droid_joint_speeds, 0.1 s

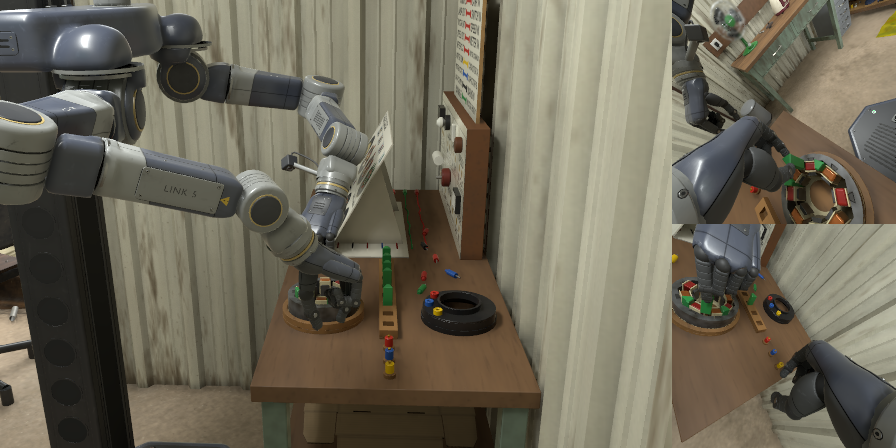R joints 84 90 -112 112 88 -33 -10, 416 -277 119, 0 0 -100, 82 58 0, 13, tips 15 27 124, 15 67 126, 6 43 74, -10 40 66, -21 39 60. L joints 16 77 -97 88 104 -55 -48, 368 -81 109, -1 0 -100, 36 93 0, 4, tips 15 -34 124, 16 -59 125, 6 -45 62, -11 -43 56, -22 -42 51. Torso joints 559. Base. Camera 489 -1177 583, -6 94 -33, 100 6 -1

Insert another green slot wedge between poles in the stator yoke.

[0.00, 0.00, 0.00, 0.00, 0.00, 0.00, 0.00, 0.87, 0.000, 0.000, 0.000, 0.000, 0.000, 0.000, 0.000, 0.000, 0.000, 0.000, 0.000, 0.000, 0.000, 0.000, 0.000, 0.03, -0.05, -0.03, -0.01, -0.03, 0.02, -0.04, 1.00, 0.000, 0.000, 0.000, 0.000, 0.000, 0.000, 0.000, 0.000, 0.000, 0.000, 0.000, 0.000, 0.000, 0.000, 0.000, 0.000, 0.000, 0.000, 0.00]
